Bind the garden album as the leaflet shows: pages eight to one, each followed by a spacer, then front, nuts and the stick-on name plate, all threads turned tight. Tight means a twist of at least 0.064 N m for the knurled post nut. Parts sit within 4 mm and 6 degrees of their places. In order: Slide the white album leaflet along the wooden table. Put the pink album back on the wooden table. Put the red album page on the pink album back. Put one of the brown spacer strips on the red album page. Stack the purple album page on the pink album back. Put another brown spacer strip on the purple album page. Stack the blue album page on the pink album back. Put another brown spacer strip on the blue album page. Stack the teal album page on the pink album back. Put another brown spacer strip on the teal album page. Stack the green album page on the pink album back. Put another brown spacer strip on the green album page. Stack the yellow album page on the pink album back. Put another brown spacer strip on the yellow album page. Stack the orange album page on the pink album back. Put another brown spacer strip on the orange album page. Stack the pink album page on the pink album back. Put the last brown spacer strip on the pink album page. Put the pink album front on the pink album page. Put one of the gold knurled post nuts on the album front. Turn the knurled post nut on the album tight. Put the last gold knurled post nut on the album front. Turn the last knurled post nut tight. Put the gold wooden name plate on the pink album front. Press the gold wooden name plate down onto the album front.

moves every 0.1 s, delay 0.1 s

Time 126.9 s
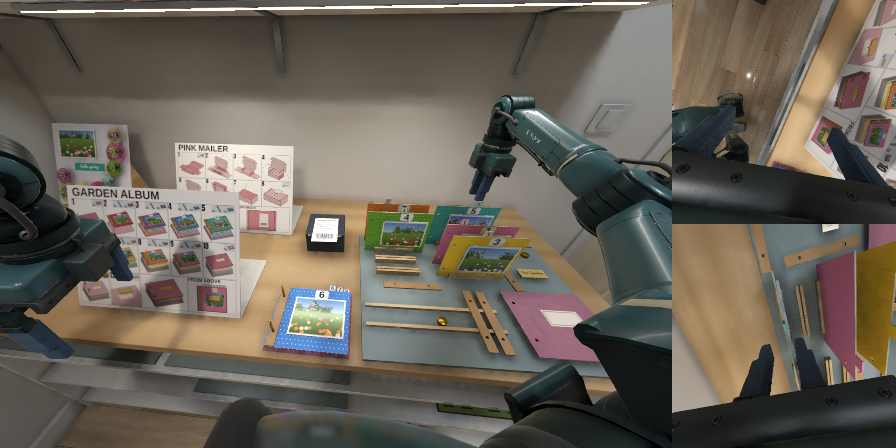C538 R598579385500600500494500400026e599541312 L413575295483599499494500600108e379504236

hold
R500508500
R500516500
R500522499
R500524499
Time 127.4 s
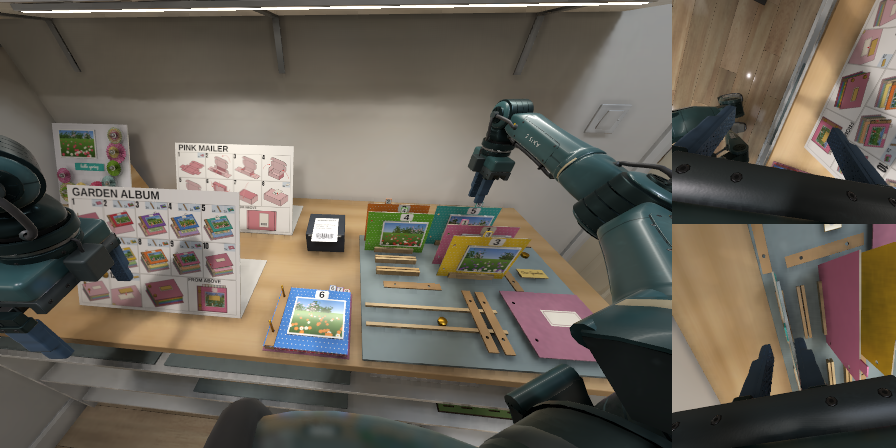C538 R598582385500600500494500400026e600542312 L413575295483599499494500600108e379504236

R500522499
R500517500
R500509500
hold
hold
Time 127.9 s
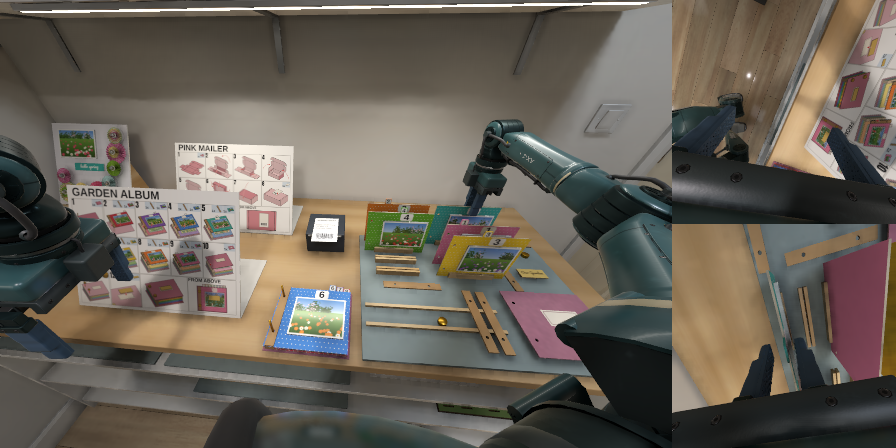C538 R598592385500600500494500400026e601546310 L413575295483599499494500600108e379504236

hold
R500500500500500500474
hold
hold
hold
hold
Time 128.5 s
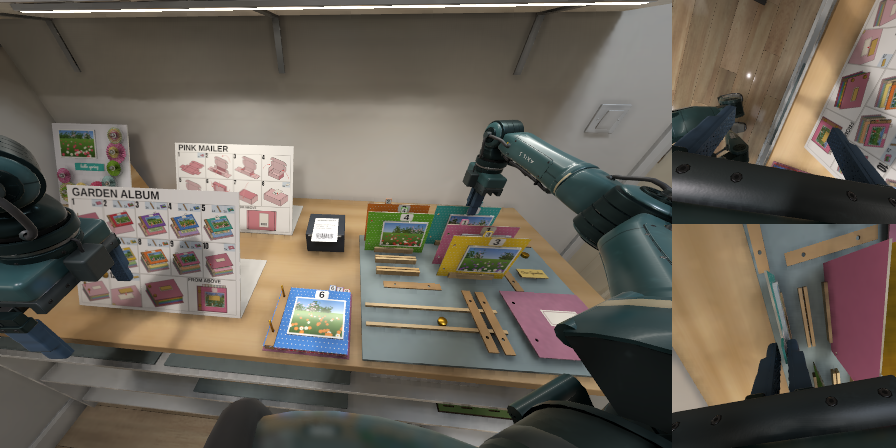C538 R598592385500600500494500400002e601546310 L413575295483599499494500600108e379504236

hold
R499494500
R499483500
R499469500
R500458499
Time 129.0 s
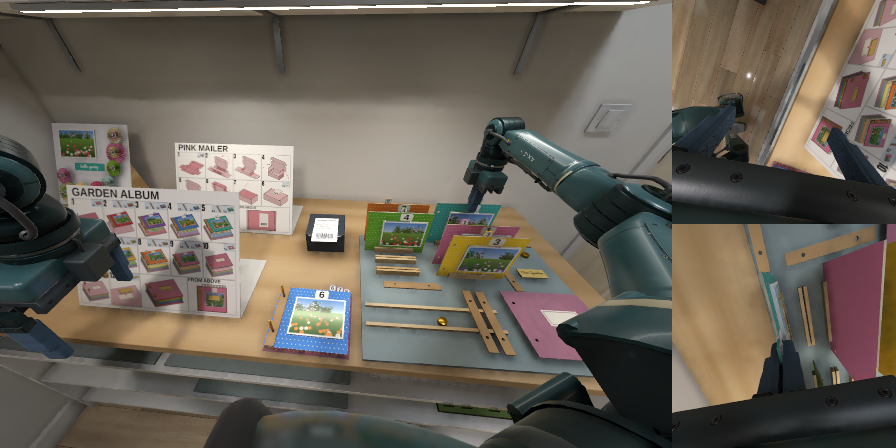C538 R597587385500600500494500400001e600544311 L413575295483599499494500600108e379504236

R500451496503500500500
R499449492508500500500
R500448488511500499500
R499448486512500499500
R494452484511502500500
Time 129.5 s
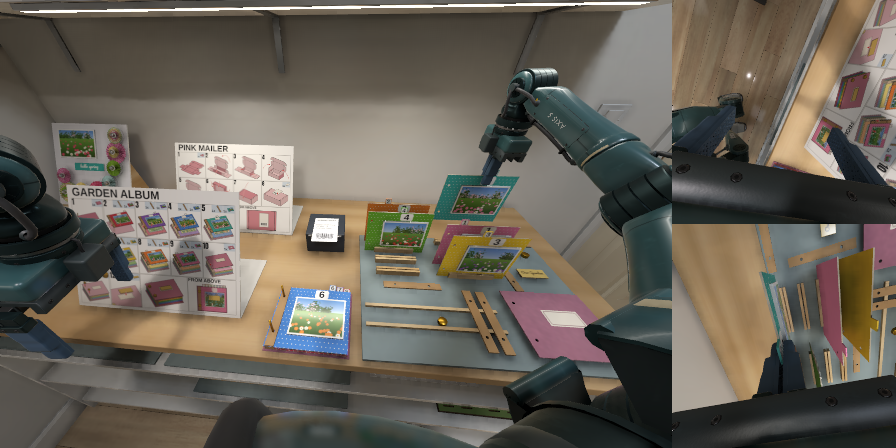C538 R597561381501599512494512401001e606537306 L413575295483599499494500600108e379504236

R486457483508504502500
R473469482502508503500e502491496
R458483481496512505500e495491504
R449493481491514507500e492488506 L505499506503503498500
R447496481489515508500e491485506 L515498515507509496500
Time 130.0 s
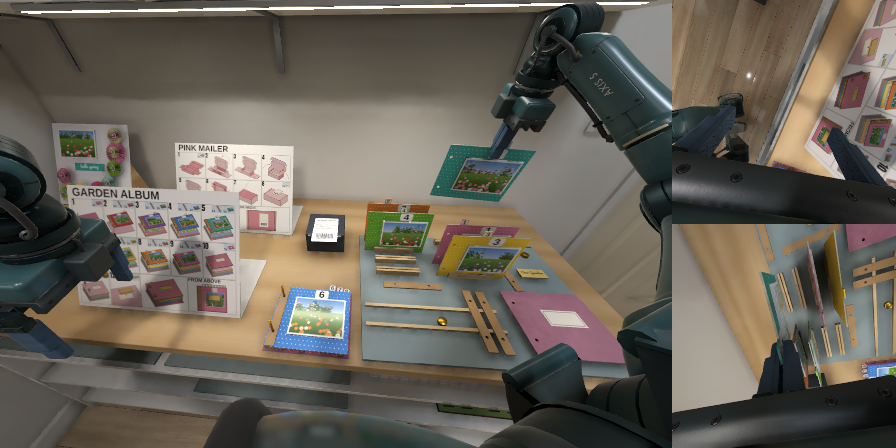C538 R587545373499598519483519403001e608533304 L413575295483599499494500600108e379504236

R447496481489515508500e489485508 L527496525512517493500
R447498481490515508500e489488508 L537495534516523490500
R446500481490515508500e490487506 L542493539519526488500
R446501480489516509500e489488507 L545492541520527487500
R446502481489516509500e488493508 L546491541520527487500
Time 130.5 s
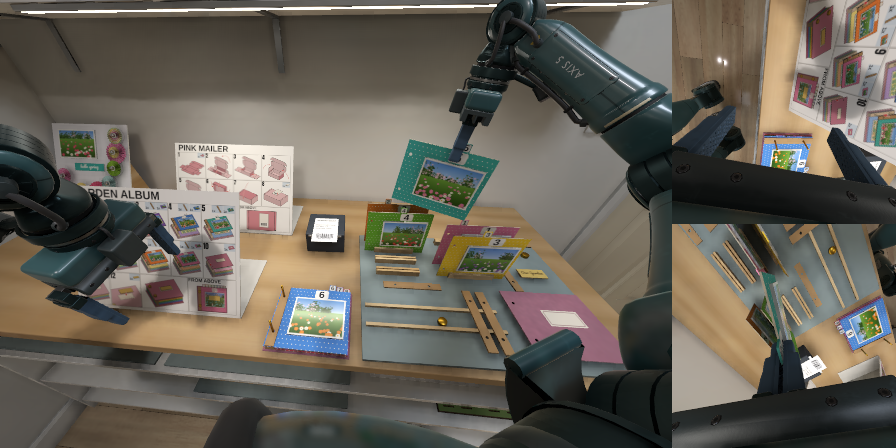C538 R556544362487599501454495411001e602525308 L430572311504596527527473593108e379507241

R446505482490516508500e488498509 L546491540520527487500
R446506482490516508500e488501510 L546490540521527487500
R446507481489516508500e488503510 L546489539521528487500
R447509482489515508500e488502509 L546489538520528487500
R447511483490515508500 L544490536520527487500
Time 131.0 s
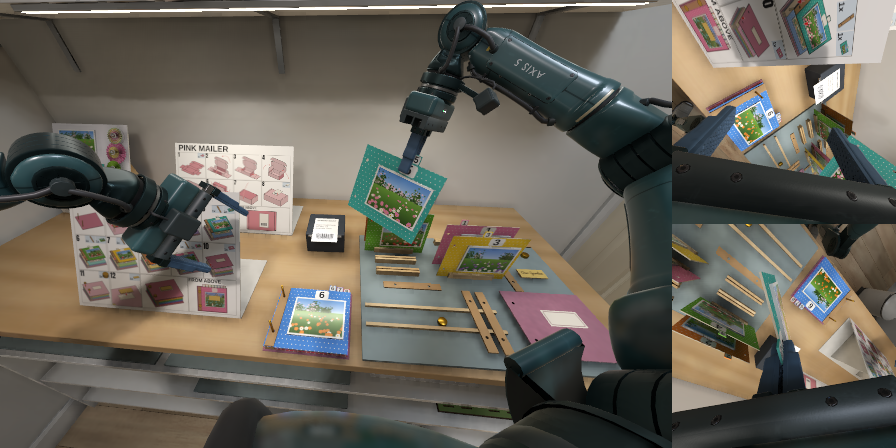C538 R528547352472595488433471431001e595525313 L454567331544577546554437555108e380518252

R448512483490516508500 L539491531518523488500
R448512482490516508500 L530493524514518491500
R449512483490515509500 L520495516509511494500
R449513484490515508500 L509498507505505497500
R456511486491513507500
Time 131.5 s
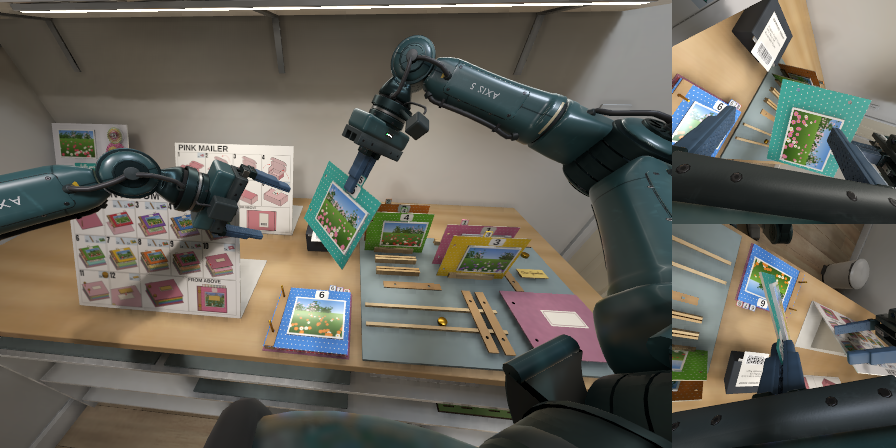C538 R501553342454587481424451458001e588528318 L471563344570557543554419520108e384532262

R465509489494510506500
R478505493496507504500
R491502498
R498500500
hold
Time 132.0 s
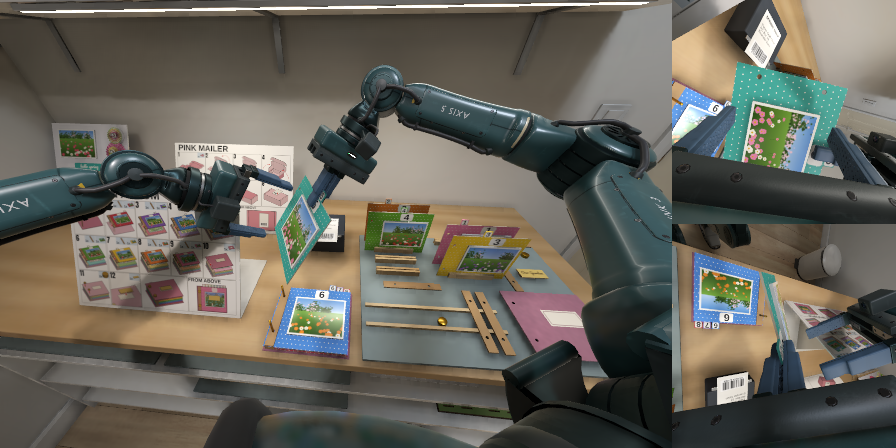C538 R488557338446582481423443473001e585530320 L471563344570556543554418519108e383532262

hold
L509505505499501499500
L517511509499502499500
L520513509
L515510506500501500500
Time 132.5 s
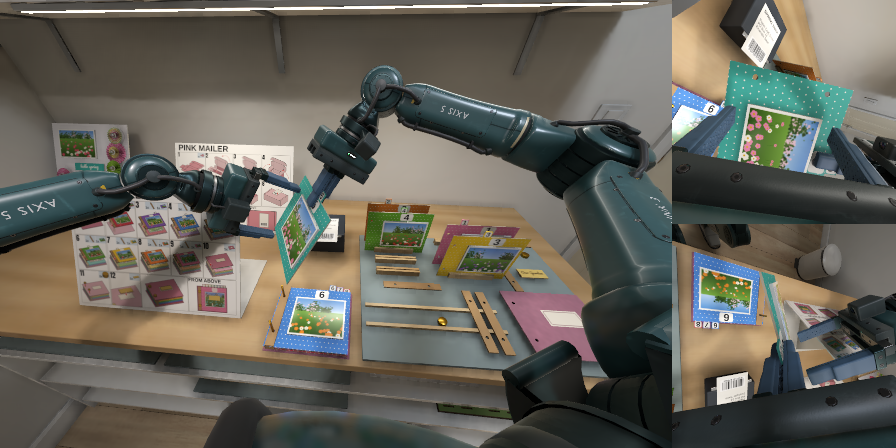C538 R488557338446582481423443473001e585530320 L476567346572556541554418519108e387534266

L508505503
hold
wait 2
L500500500500500500460
L500500500500500500460
L500500500500500500460
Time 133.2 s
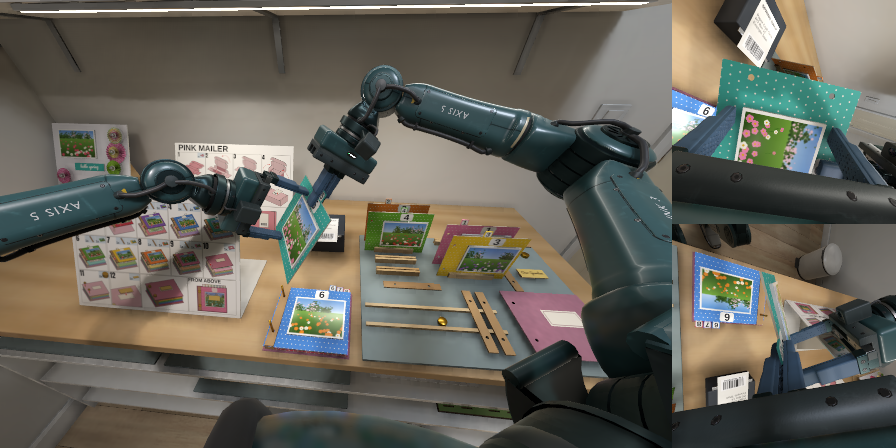C538 R488557338446582481422443473001e585529320 L478568347572556541554418518099e388535268

L500501500500500500460
L501500500500500500490
L501500500500500500490
L501500500500500500490
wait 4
R499500500500500501527
hold
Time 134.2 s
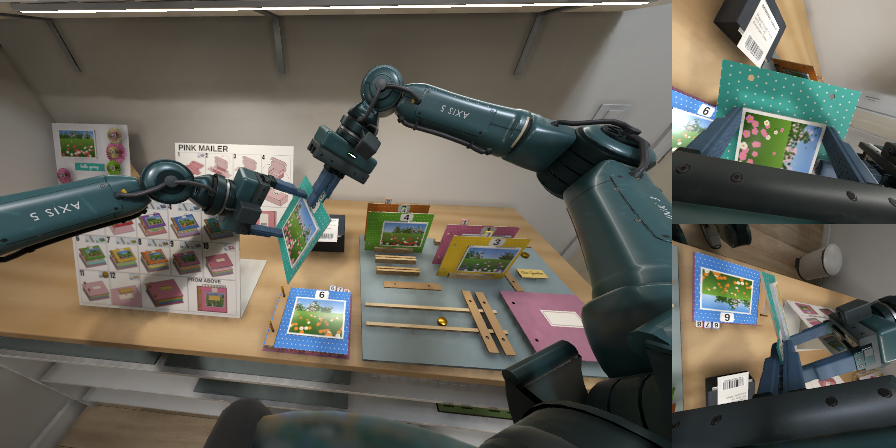C538 R488557338446582481422443473004e585529320 L478568347572556541554418518094e388535268

hold
hold
hold
hold
R504495501 L499500500
R510485503
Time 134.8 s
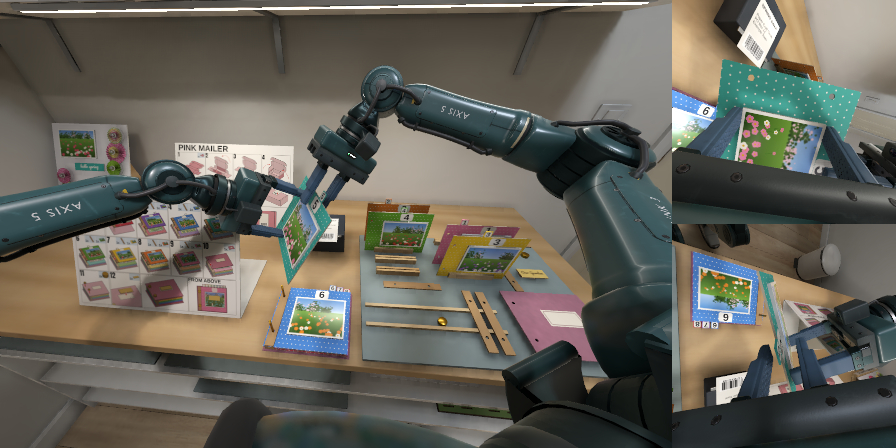C538 R488556338446582481423442473028e585529320 L478568347572556541554418518094e388535268

R519478506501498499500 L501504498498497502500
R529477508502495498500 L502511493494492505500
R535493507504491497500 L504519487489486509500
R536518503507485495500 L504526482485480512500
R535539501509480493500 L504531479482477513500
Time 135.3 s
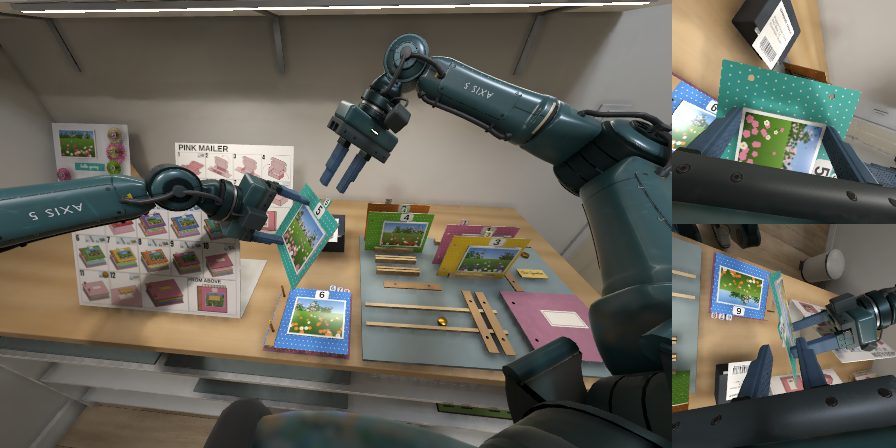C538 R501550341450584480424446463028e591529317 L479574343560567544557426535094e393520269

R535545501510478492500 L503533477481475514500
R535544501510478492500 L502532477481475515500
R536544501510479493500 L502531476481474515500e548475515
R536544501509479493500 L503532474481474514500
R535543501509479493500 L503532473481475514500
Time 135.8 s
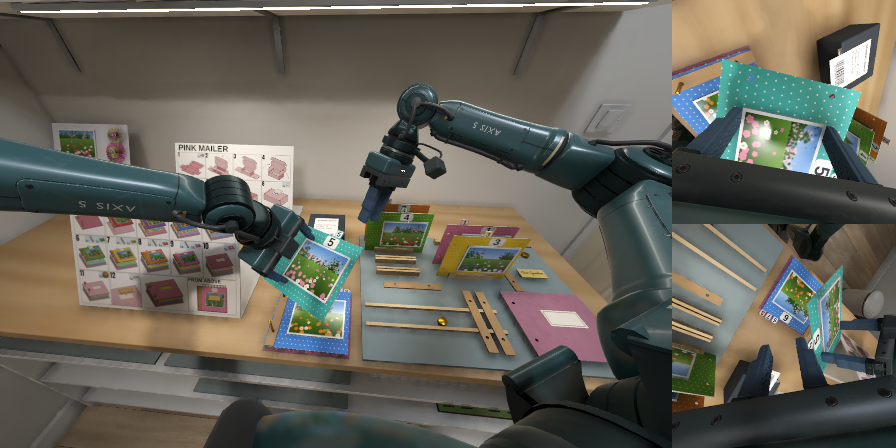C538 R518570342468593480437464431028e597535314 L480589332524589538550455575094e411505274

R535543502510479492500 L503530474481476514500
R535543503510479492500e514507488 L504529474482476514500
R535543503510479493500e515506487 L505524476484479512500
R535542502510478493500 L504519481488484509500
R534542502510479493500 L502512488492490506500
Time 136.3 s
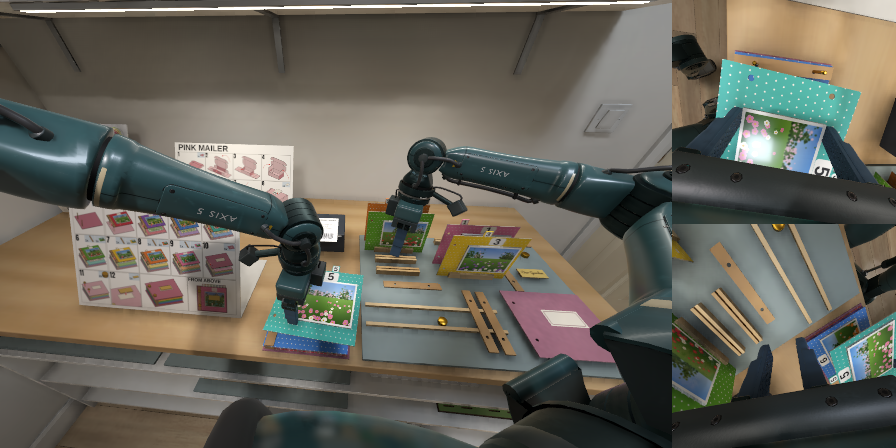C538 R538595343489599489468486406028e607541306 L482605318487599507515495599094e435510284

R532541503509480493500
R525537502507485494500
R514531501504491497500
R505521501502497499500
hold
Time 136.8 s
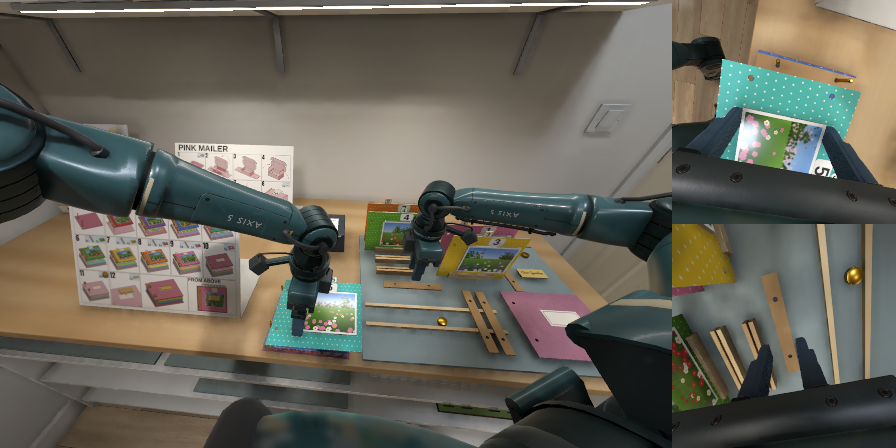C538 R550614344499600500494500400028e610545301 L482608316483598501509500600094e437511285

R500502500
R500499500500500500500
hold
hold
R500511499 L494502506
R500521498 L488504512
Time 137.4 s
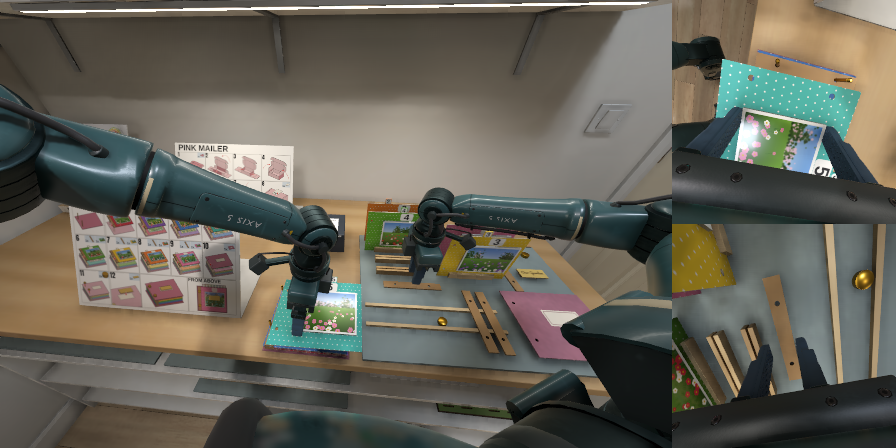C538 R550617344500600500494500400028e610546302 L481608317483598502509500600094e437511285

R500523498 L486506515500501499500
R500517500 L488505513501501499500
R500510500 L493503508
hold
hold
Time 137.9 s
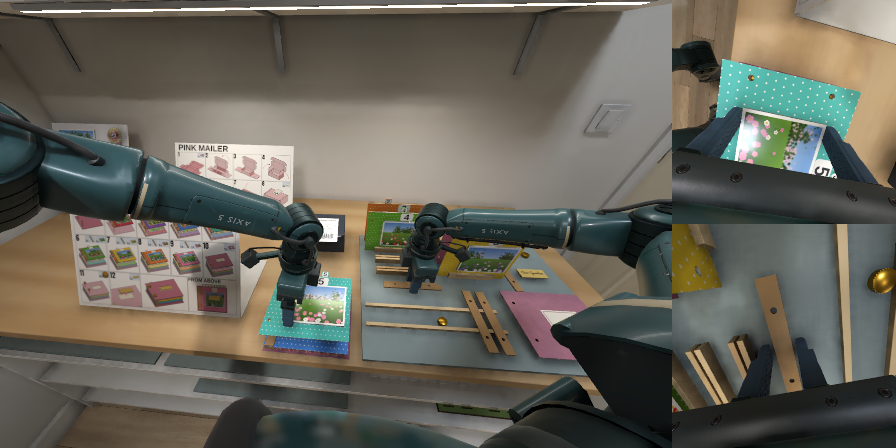C538 R550624344500600500494500400028e609548302 L476610322484599502510499599094e434514285

L500499500
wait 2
R500500500500500500472 L500501500
L500502500
L500503500
L500504500
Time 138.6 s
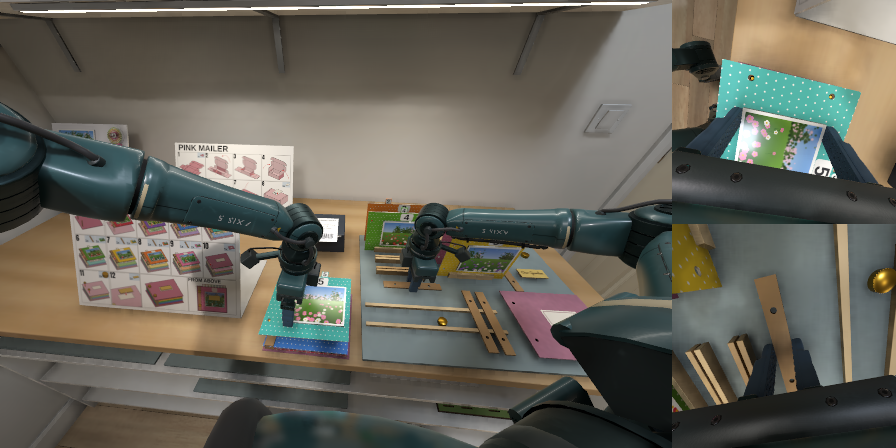C538 R550624344500600500494500400019e609548302 L476610322484599502510499599094e434514285

L500505500
L500506500
L500506500
L500506500
L500500500
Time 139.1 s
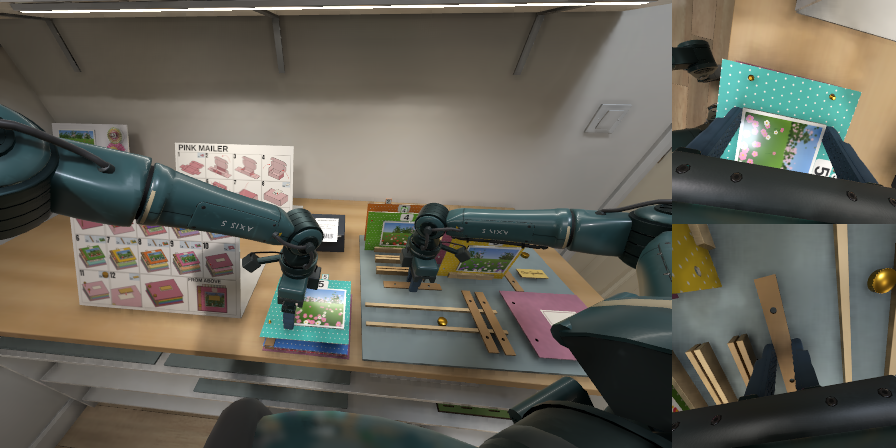C538 R550624344500600500494500400019e609548302 L476613322483599503510499599094e435515286

hold
hold
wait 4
L500502500
L500504500
L500506500
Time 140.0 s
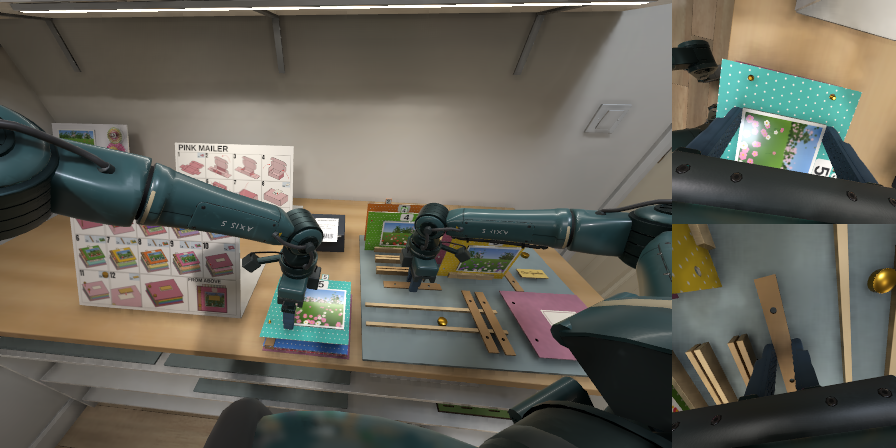C538 R550624344500600500494500400019e609548302 L476613322484599503510499599094e434515286

L500507500
L500508500
L500508500
L500508500
L500500500500500500500
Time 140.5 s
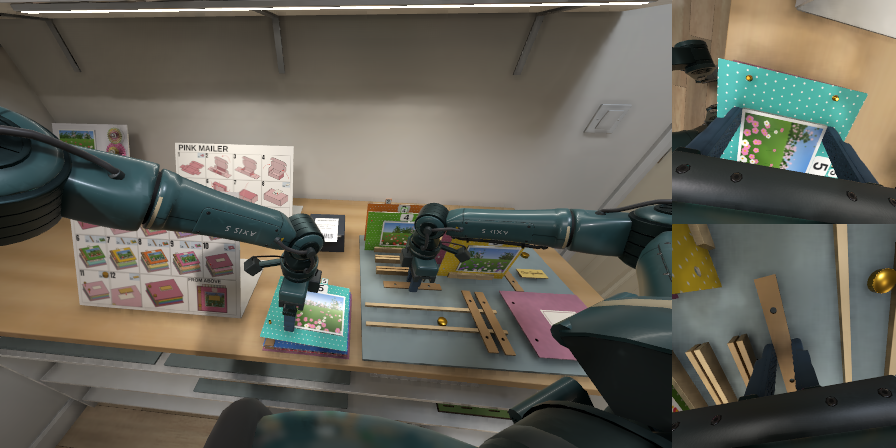C538 R550624344500600500494500400019e609548302 L477615322483599503510499599094e435517287

hold
hold
hold
hold
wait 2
L500501500499501499500
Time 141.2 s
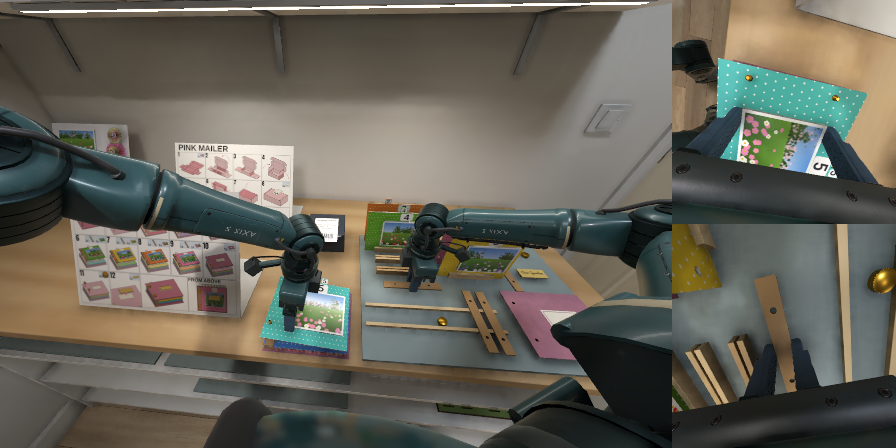C538 R550624344500600500494500400019e609548302 L476615322483598503510499599094e435517286

L500504500
L500505500
L500506499e497507502
L500506499e495509502
L500506500e496510502
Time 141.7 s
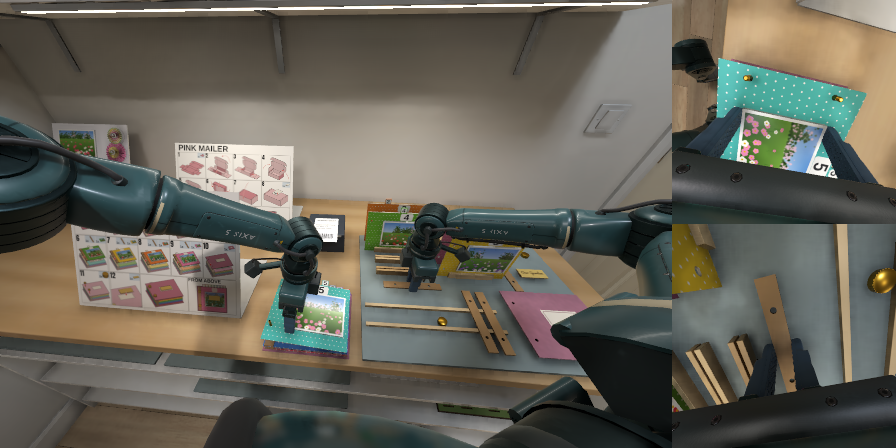C538 R550624344500600500494500400019e609548302 L476618322484599502511499599094e433520287

L500506500e498508502
L500506500
L500506500500500500500
L500506500
L500504500
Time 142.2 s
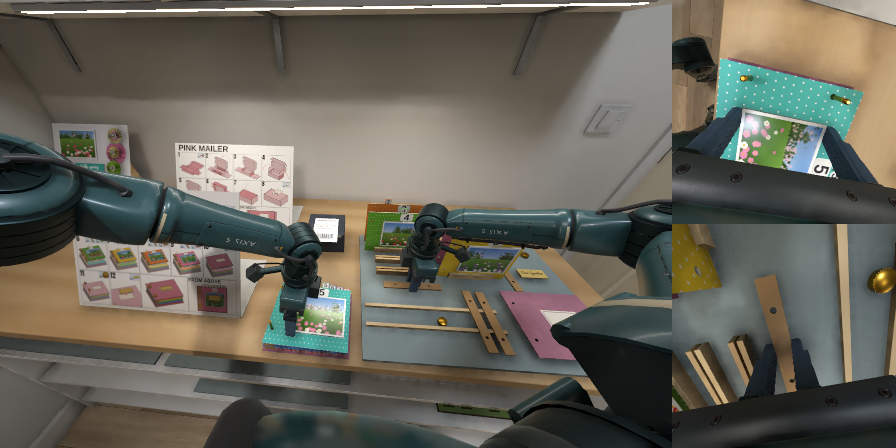C538 R550624344500600500494500400019e609548302 L477620322485599502511500599094e433523288

hold
hold
L500501500500501501514
hold
hold
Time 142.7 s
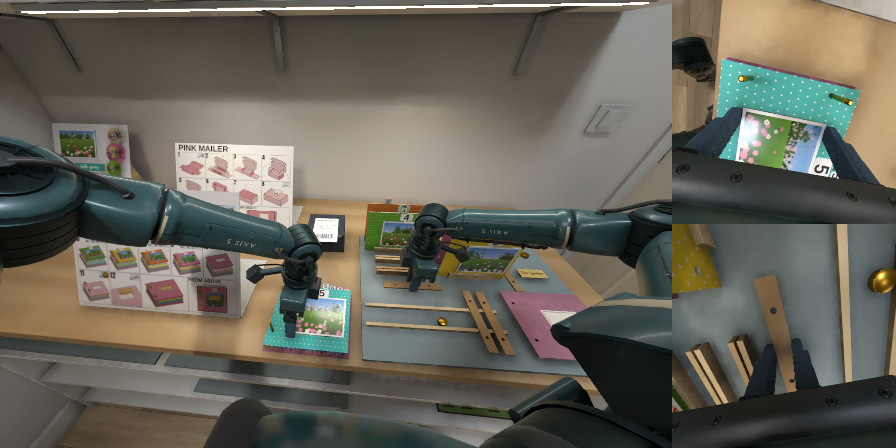C538 R550624344500600500494500400019e609548302 L477621322485599502512500599105e433523288

hold
L500499500
R497492499500498500500 L500491500
R492481498500495500500 L500479500
R477478494500487500500 L494467498
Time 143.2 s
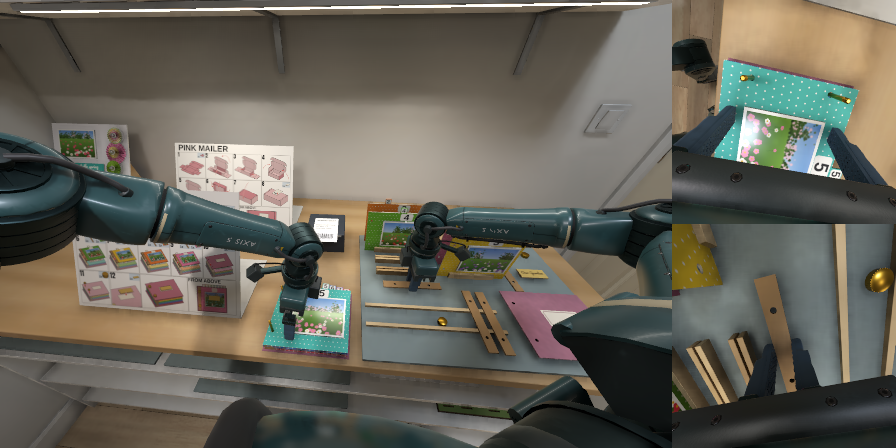C538 R549621343500600500497500400019e609547302 L477617322484599502512500599108e432521287

R461484488500477500500 L486461494
R450489485500471500500 L473464489
R447492484499469500500 L463471484
R447493484499468500500 L457476481
R447493484500468500500e460498527 L456478481
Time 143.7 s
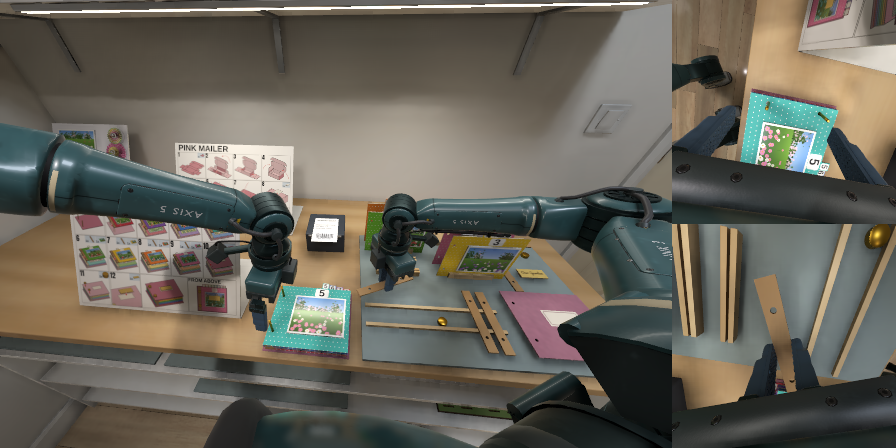C538 R525615336500600500545500411019e596548314 L462600316484599502512500599108e417507278

R447492484500469501500 L456478482
R447492484500469501500 L456478482
R447493485500469500500 L456478482
R447493484500468500500 L456478481
R448493484500469500500 L455478481
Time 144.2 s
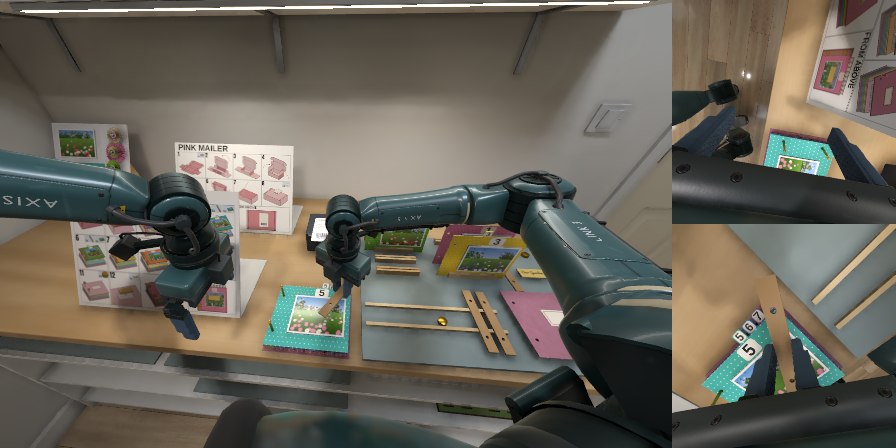C538 R497611328500600500586500450019e572547326 L439588306485599502512500599108e397500260

R450493485500470501500 L456478481e466500459
R457494487500474501500 L457478482e467506459
R466495490500480500500 L458479482e467515460
R480497494500489500500 L465482485e473516466
L473487488
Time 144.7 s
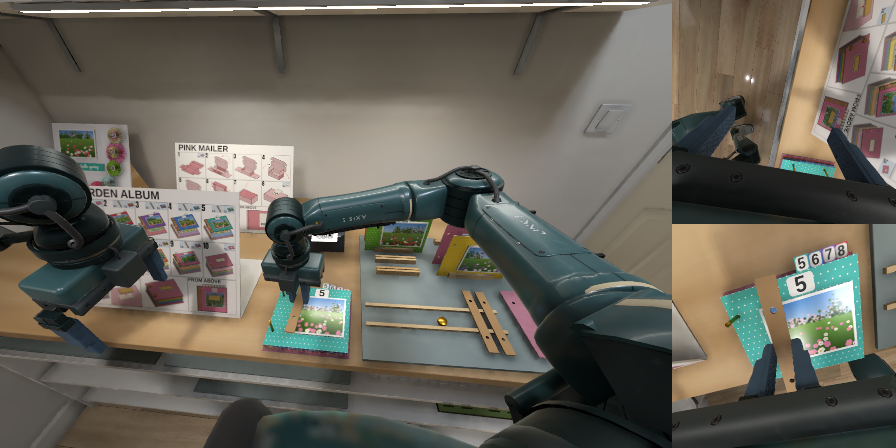C538 R478608322501600500599499488019e552546329 L417578297485599502512500599108e380505239

R500500500500499501500 L484492494
hold
L499499500
hold
R500500500
R491501501
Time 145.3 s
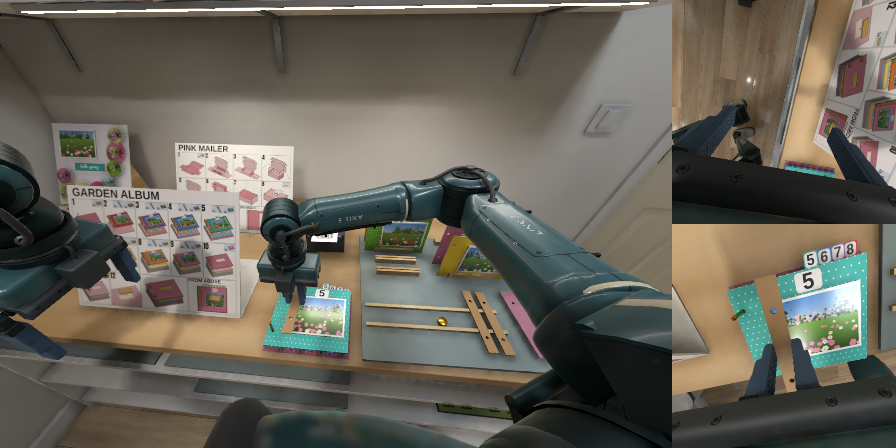C538 R477608322500600500599500489019e552547329 L413575296484599502512500599108e378506235

R479503502500499499500
R472504501
R472505501501499500500
R481503501
R492501501
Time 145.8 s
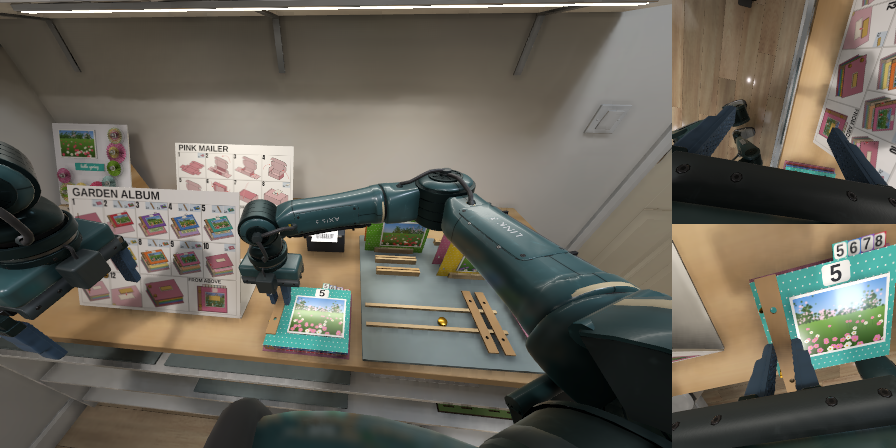C538 R466610323501600501600499491019e540548328 L413575296484599502512500599108e378506235

hold
R500500500
hold
R500501500
R500502500
R500504500
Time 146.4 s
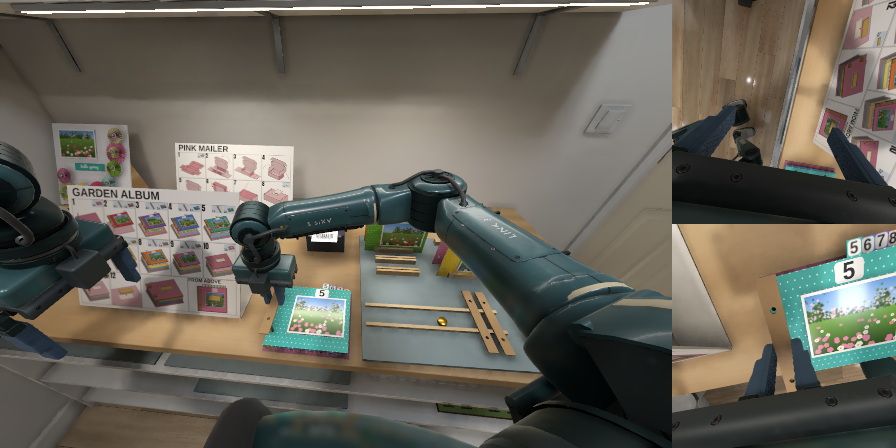C538 R465610323500600501600500491019e540548328 L413575296484599502512500599108e378506235

R500505499501499500500
R500506499
R500505500
R500505501
R500505500
